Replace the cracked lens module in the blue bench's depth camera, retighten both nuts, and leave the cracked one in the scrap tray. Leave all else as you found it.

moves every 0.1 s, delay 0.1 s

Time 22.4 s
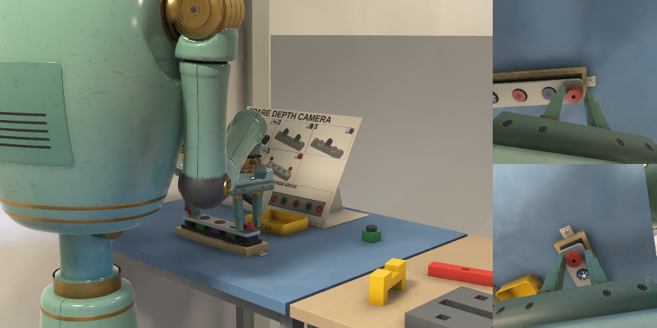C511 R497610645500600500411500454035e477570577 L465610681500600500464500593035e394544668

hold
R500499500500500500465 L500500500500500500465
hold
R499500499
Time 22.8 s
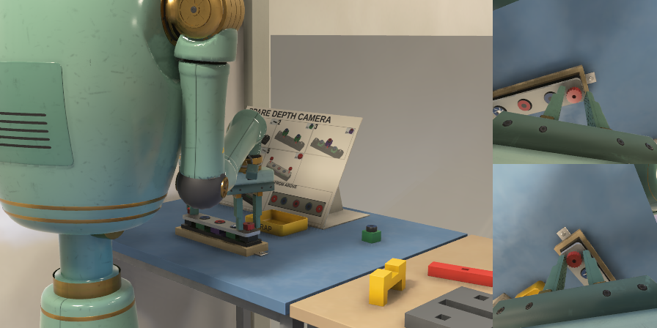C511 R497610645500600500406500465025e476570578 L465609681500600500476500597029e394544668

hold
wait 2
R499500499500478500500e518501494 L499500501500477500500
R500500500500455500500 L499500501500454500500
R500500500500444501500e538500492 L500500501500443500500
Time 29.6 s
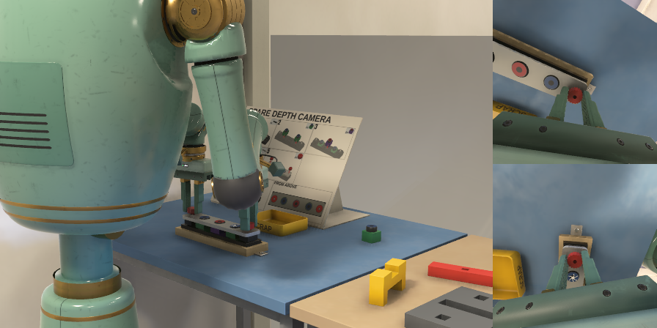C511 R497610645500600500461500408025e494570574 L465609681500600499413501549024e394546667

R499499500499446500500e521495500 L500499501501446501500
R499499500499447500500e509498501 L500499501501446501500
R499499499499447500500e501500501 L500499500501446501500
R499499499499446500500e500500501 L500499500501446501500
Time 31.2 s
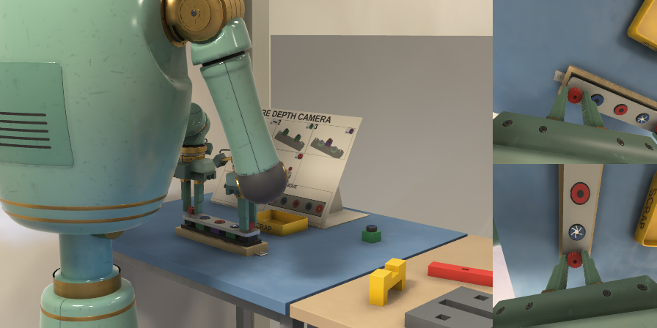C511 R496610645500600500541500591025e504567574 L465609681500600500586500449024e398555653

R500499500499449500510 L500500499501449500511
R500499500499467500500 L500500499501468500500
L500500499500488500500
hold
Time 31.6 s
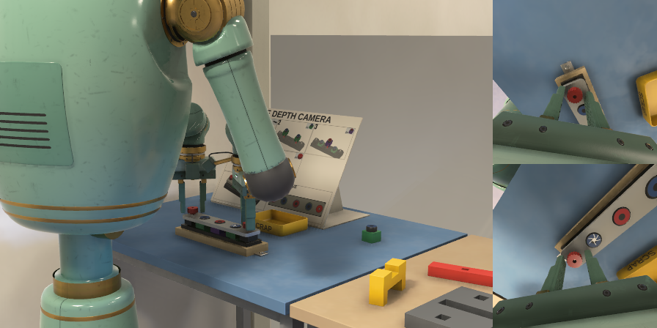C511 R496610645500600500479500598035e507566575 L465609681500600500599500511035e400556648

L499500500500500500500
hold
hold
R500500500501522500500 L500499500500522500500
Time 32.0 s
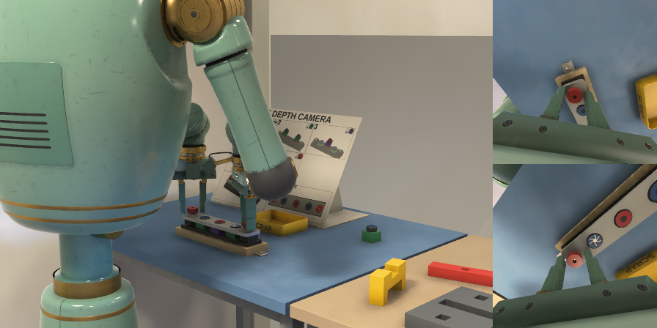C511 R496610645500600499475500597035e508566575 L465609681500600500599500515035e400556648

R500500500501544500500e472509498 L500499500500545500500
R499500499500555500500 L499499500500556500500
R499499499500555499500 L499500500500556500500
R500500499500555499500 L500500500499556500500
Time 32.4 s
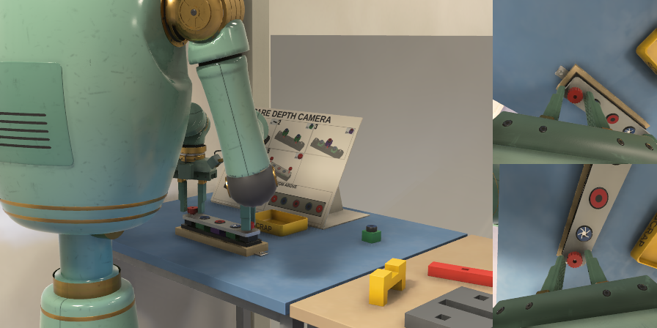C511 R497610645499600500534500594035e499569574 L465609681500600501590501456035e399555652

R499500499500555499500 L500500500499556500500
R499500499500555499500 L500499500499556499500
R499500499501555499500 L500499500499556499500
R500500499501555499500e473500505 L500499500500556500500
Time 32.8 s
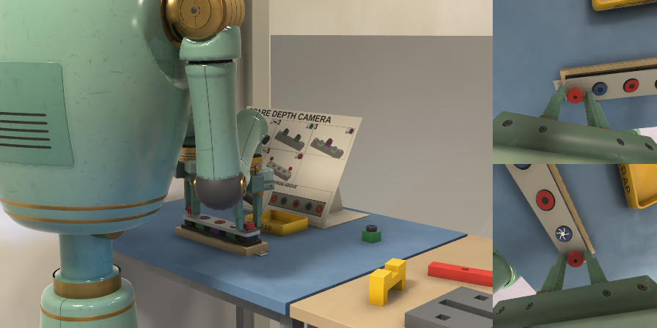C511 R497610645499600500586501550035e485570576 L465609681500600500539500408035e397553657

R500500500500555499500e490500502 L500499500500555500500
R500499500500555499500e499500501 L500500500499555500500
R500499500501555499500e499500500 L500500500499556499500
R500500500501555499500e500500499 L499499499500556499500
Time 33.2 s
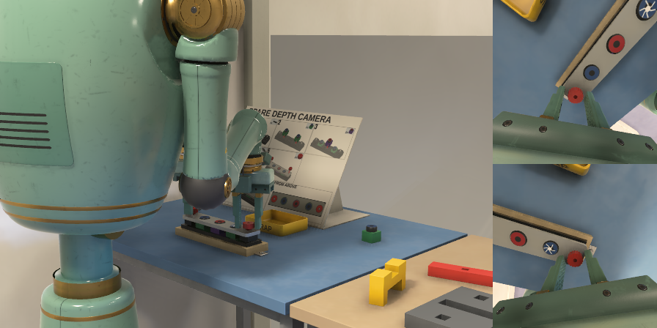C511 R497610645500600500596500473035e478570577 L465609682500600500461500408035e395550661

R500500500501555500500e502500500 L499499499500556499500
R500499500500555500500e502500500 L500499500500556500500
R500499500500555500500e500500500 L501500500499556500500
R500500500500555500500e499500500 L500500500499556500500
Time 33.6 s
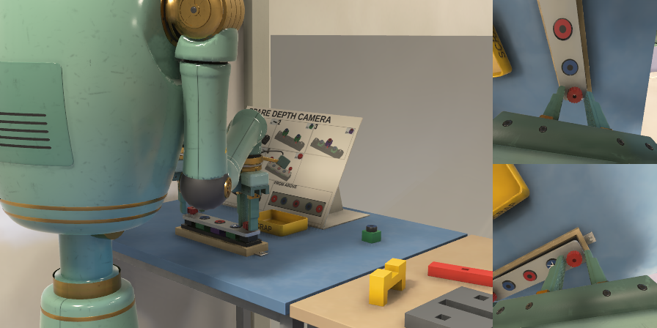C511 R497610645500600500548500412035e478570577 L465609681500600500406500465035e394548664

R499500499501555499500e499500500 L499500500500556499500
R499500499500556499500e500500499 L500499500500556499500
R500499500500556500500e503500500 L500499500500556500500
R501499500501555500500e502500500 L500499500499556500500
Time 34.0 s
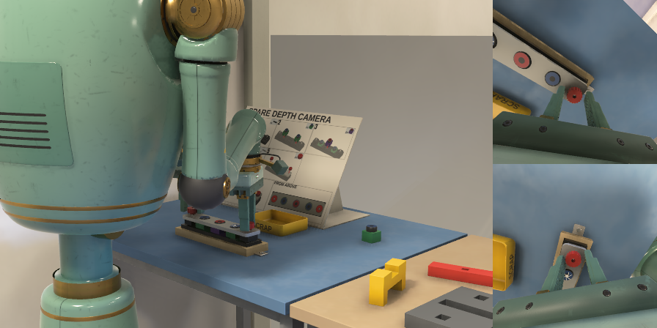C511 R496610645500600500471500404035e477570577 L465609681500600500410500543035e394546667

R500500500501555500500e500500500 L500500500499556500500
R499500500500555500500e499500500 L500499500500556499500
R499500500500552500500e499500501 L500500499500552499500
R500500499500533499500 L499499500499533500500
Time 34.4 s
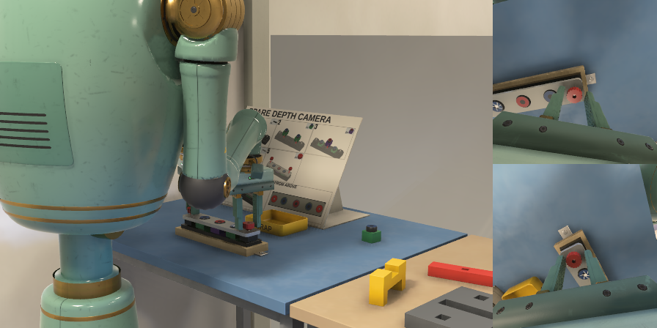C511 R497610645500600500411500454035e478570577 L465609681500600500469500595035e394544669

R500500499500513500500 L499499500499513500500
R500499500500502500500 L500499500
R500499500500500500466 L500500500500500500465
hold
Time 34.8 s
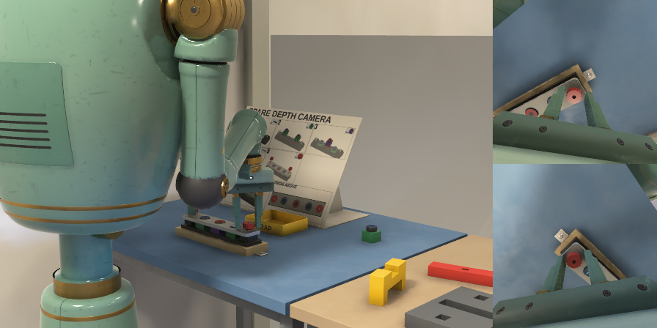C511 R497610645500600500402500482035e477570578 L465609681500600499498501600033e394543669

hold
hold
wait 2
R499500500500478500500e516501495 L500500500501477500500
R499500500500456501500 L500500500501455500500
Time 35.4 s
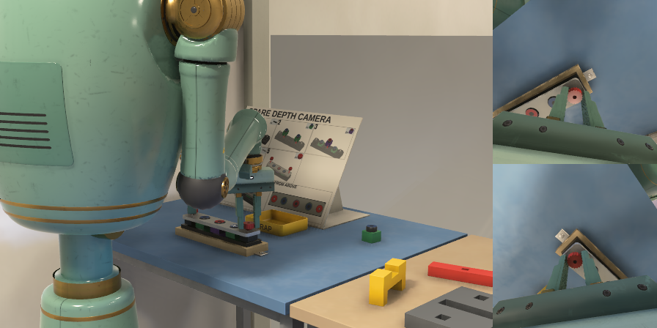C511 R497610645501600500402501480025e477570578 L465609681500600499496501600024e394543669

R499499500499446501500e537499493 L501500500501444500500
R499499501499446500500 L500500501501444500500
R499499501499446500500e537496496 L500500501501444500500
R499499500499446501500 L500500501501444501500
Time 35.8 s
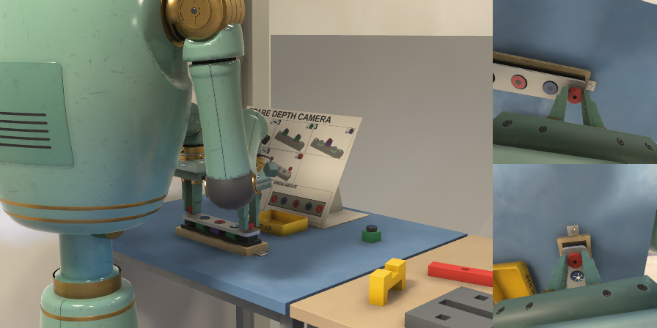C511 R497610645501600500443501418025e490570575 L465609681500600500426501568024e394545668

R499499500499446501500 L500500501501444501500
R498499500499446500500 L500500501501444501500
R498499500499446500500e515496501 L500500501501444500500
R498499500499446500500e503499501 L500500501501444500500
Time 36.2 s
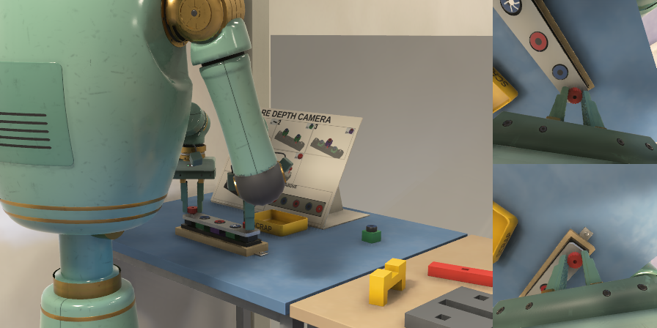C511 R497610645500600501517501402025e503568574 L465609681500600500400500494024e394547666

R498499499499446500500e499500501 L499500501501443501500
R498499499498446500500e501499501 L499500501501443501500
R499499499498446500500e500500501 L499500501501444501500
R499499499498446500500e500500501 L499500501500444501500
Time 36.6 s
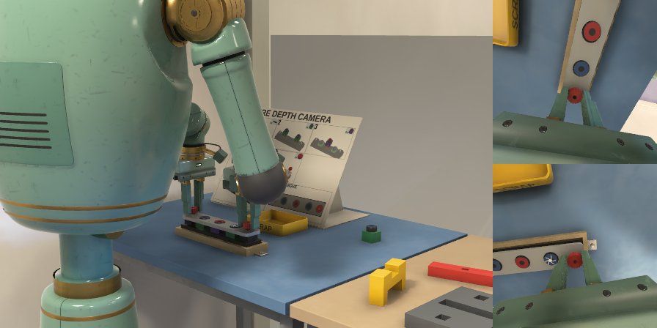C511 R497610645500600501582500442025e503567574 L465609681501600500436500423024e394549663

R499499499499446500500e502500501 L499500501500444501500
R499499499499446500500e502499500 L499500500500444501500
R500499498499446500500e502499500 L499500500500444501500
R500499498499446499500e500500500 L499500500500444501500
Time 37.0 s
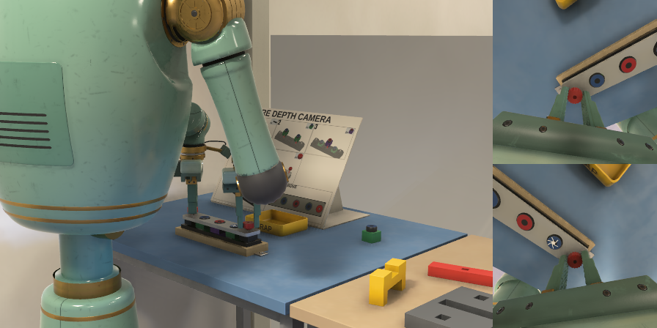C511 R497610645499600501599500517025e504567574 L465609681500600500511500401024e395551660

R500500499499446499500e501500501 L499500500500444501500
R500500499499446500500e502499501 L499500500501444501500
R500499499499446500500e500500501 L499500500501444501500
R501499499499446499500e500500501 L500500500501444500500
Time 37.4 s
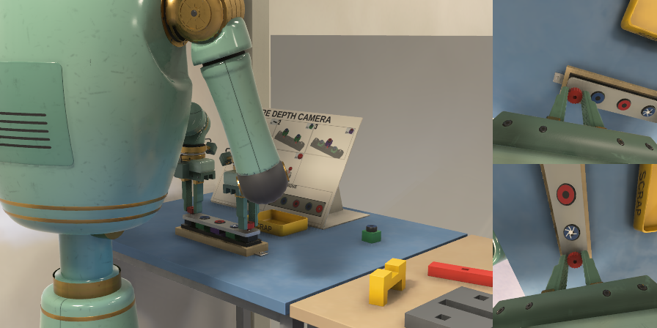C511 R496610645499600500558500581025e504567574 L465609681500600500579500439024e397554655

R501499499499446499500e502499501 L500500499501444501500
R501499500499450500510e508497502 L500500499500448501511
R500499500499468500500 L500500499500466500500
hold
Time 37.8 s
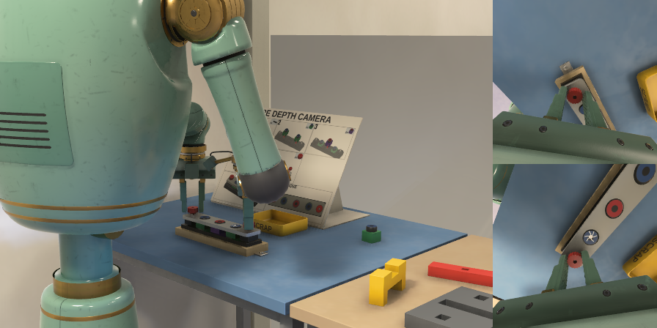C511 R497610645499600500496500600025e505567574 L465609681500600500600500503029e400556650

R500500500500498500500 L500499500
hold
hold
hold
R499499499500522500500 L500499500500522500500
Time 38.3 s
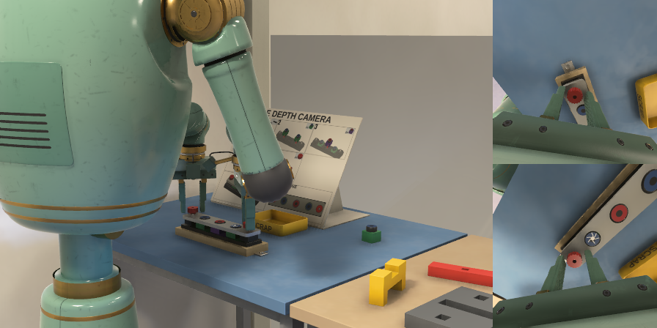C511 R497610645500600500485500599035e506567574 L465609681500600500599500515035e400556649

R499499499500543499500 L500499500500545500500
R499500500500553499500 L499500500500555500500
R500500500500554500500 L499500500500556500500
R500500499501554500500 L500499500500556500500
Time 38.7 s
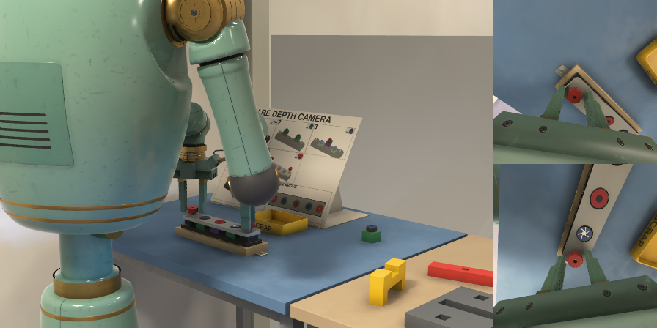C511 R496609645500600500533500594035e498569574 L465609681500600500594500465035e398555652

R500500499501554499500 L499499500499556500500
R499500499500554499500 L500500500499556500500
R499500499500554499500 L499500501499556499500
R500500500500554499500e477500505 L500500500499556499500
